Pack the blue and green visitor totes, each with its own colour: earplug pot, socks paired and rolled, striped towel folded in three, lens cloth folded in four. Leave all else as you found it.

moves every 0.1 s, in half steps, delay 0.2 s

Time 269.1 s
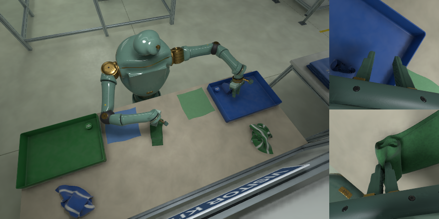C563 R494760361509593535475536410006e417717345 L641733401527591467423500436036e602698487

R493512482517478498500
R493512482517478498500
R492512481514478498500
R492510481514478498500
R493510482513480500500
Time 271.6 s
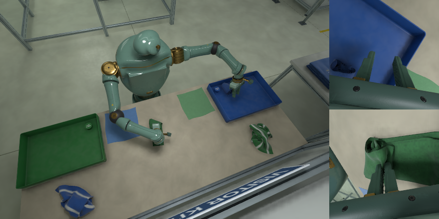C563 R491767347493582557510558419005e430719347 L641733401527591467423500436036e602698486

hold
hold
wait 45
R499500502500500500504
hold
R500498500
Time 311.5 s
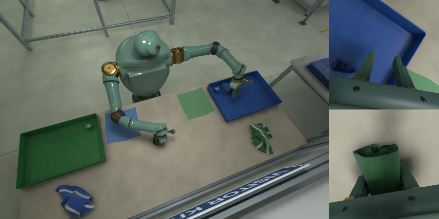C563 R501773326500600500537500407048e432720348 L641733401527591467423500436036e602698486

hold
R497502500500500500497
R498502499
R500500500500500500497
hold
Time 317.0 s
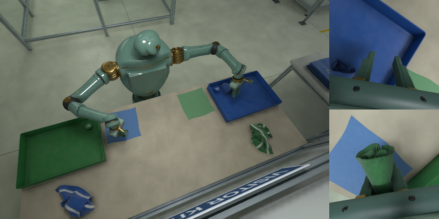C563 R430746328500600500462500408023e367699358 L641733401527591467423500436036e602698486

R405498508500534500500
R405498508502534501500
R407498507502534501500
R407498507500534500500
R407496507500534500497
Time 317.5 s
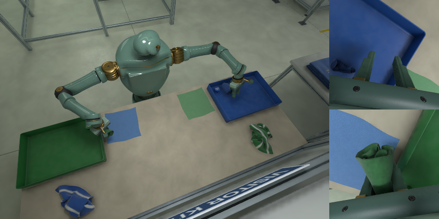C563 R406745330500600500436500423023e351697374 L641733401527591467423500436036e602698486

R405498508500532503500
R408500508500530503500
R412504506500526500500
R415506503500522500500
R415508503500518500500
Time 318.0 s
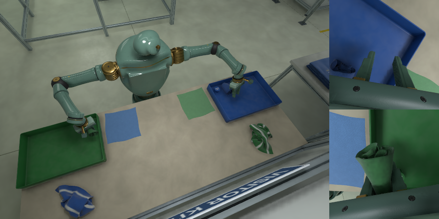C563 R382745332500600500417500444022e342695390 L641733401527591467423500436036e602698486

R418508502500514500500
R418510502499514502500
R419510501499514502500
R420510502500514500500e495502519
R428514502500512500500e496506515
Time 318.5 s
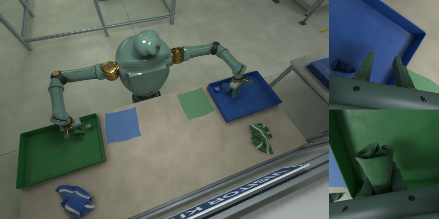C563 R360748332500600500410500457022e338694400 L641733401527591467423500436036e602698486

R439522501499510502500
R454530500499508502500
R469538501
R486542502500504500500
R496544502
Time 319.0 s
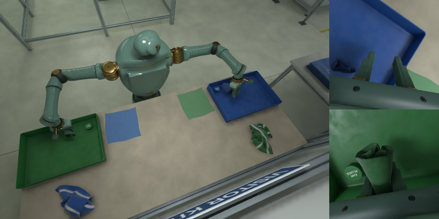C563 R345754332501600500406501465022e338694404 L641733401527591467423500436036e602698486

R500534500
R500520500
R500508500
hold
R500500500
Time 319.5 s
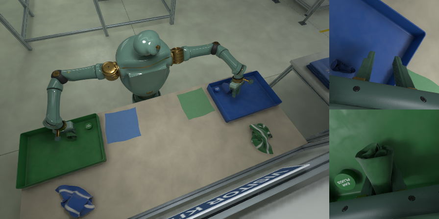C563 R343762332501600500406501466022e338695403 L641733401527591467423500436036e602698486

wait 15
R500506503498502506500
R502514504496502512500
R504520505494500518500
R505524504493500520500
R505524504494500518500
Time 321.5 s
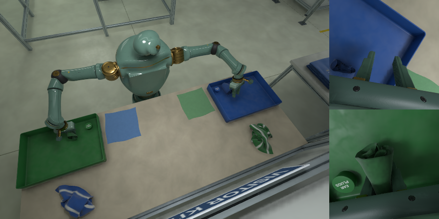C563 R344764332496600499406496466022e338694404 L641733401527591467423500436036e602698486

R506524505496500512500
R509522505
R509518505
R506510502
R503506502500500500507
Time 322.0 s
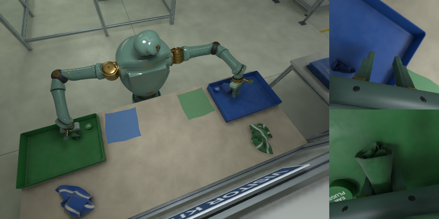C563 R345770333484599494407483466022e338694403 L641733401527591467423500436036e602698486

hold
R500500500501500498509
R500500500501500496500
R500500500501500496509
R499500502501500496500
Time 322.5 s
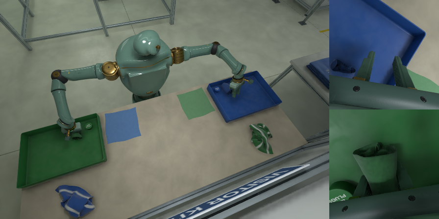C563 R346772334485599494407484466038e338694403 L641733401527591467423500436036e602698486

R497500500502500497509
R497500500502500497500
R500500500501500496509
R500500500501500496500
R500500500501500496510
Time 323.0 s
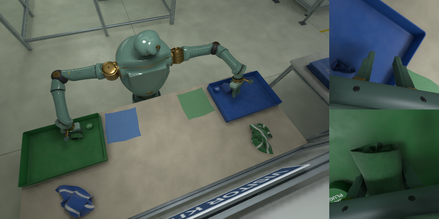C563 R346772334488599496407488466057e338694403 L641733401527591467423500436036e602698486

R500498500501500496500
R500498500501500496505
hold
R500500500501500498500
hold
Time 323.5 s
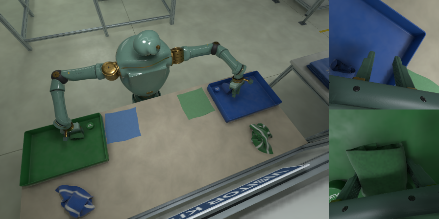C563 R346772334493600497406492466081e338695403 L641733401527591467423500436036e602698486

hold
hold
R500490503e498508506
R502480501500500497500
R503468500501500496500
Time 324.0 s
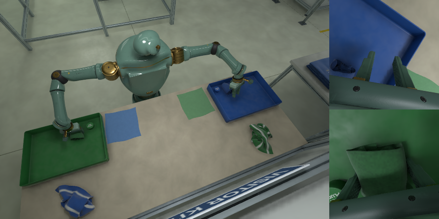C563 R346772334493600498406493466081e338695402 L641733401527591467423500436036e602698486

R502460501502500494500
R502454501502500494500
R502452501502500494500
R504450505502500494500
R504448508
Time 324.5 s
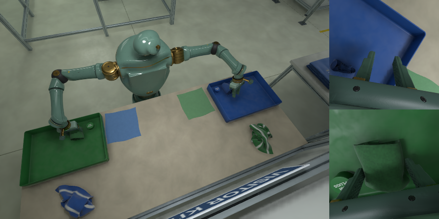C563 R347763334497600499406497466081e337695405 L641733401527591467423500436036e602698486

R505444514501500498500
R504442518
R504452518
R502466514
R501482508
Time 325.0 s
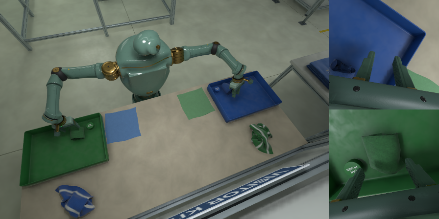C563 R348749336500600499406500466081e337693408 L641733401527591467423500436036e602698486

hold
R500498500501500498500
R500500500
hold
hold
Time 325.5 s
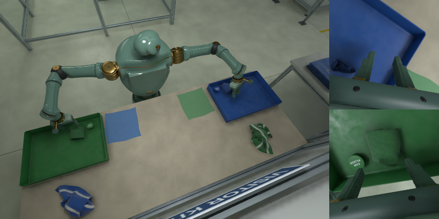C563 R348745338500600500406500466081e337692410 L641733401527591467423500436036e602698486

hold
R511496499 L489498494500502500500
R524492495497500500493e501504496 L476496489500504500500
R543486490496500499500e500508493 L457492477502510501500
R561482486494500498494 L440488469502514501500
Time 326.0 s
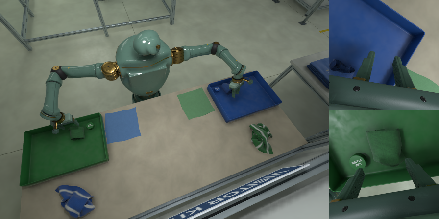C563 R349744338500600500406500466081e337692409 L640733401527591467423500437036e602698486

R576478483492500497500 L426486461502516501500
R586476483491500495494 L417486457503518502500
R590474481491500495500 L414484454503520502500
R590472481492500497495 L414486454502520501500
R590472481492500497500e508502470 L414486454502518501500e505468461
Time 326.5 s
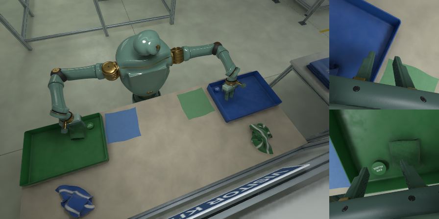C563 R367739334502600493406500466061e337692404 L623730391521591466415500448036e603695482

R590474481491500495494e515510448 L413484456503518502500e504460455
R590476481491498495500 L413484456503520502500
R590474481492498497500 L414488457502520501505
R593478483492496497500 L417490457502520501500
R595480485492494497500 L418492459500520503500
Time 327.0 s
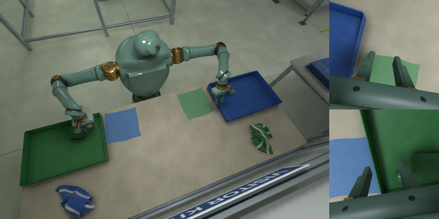C563 R391733329505599485406500466050e341694392 L600726380515593465407501463036e605686471

R594484486495494496500 L416494461499522502500
R594484486495494496500 L416494461499522502500
R597486486495494496500 L418496459500520500500e488466443
R597484486495492496500 L418494459500520500503e483466437
R595484488494492498500 L418494459499520502500e482470441
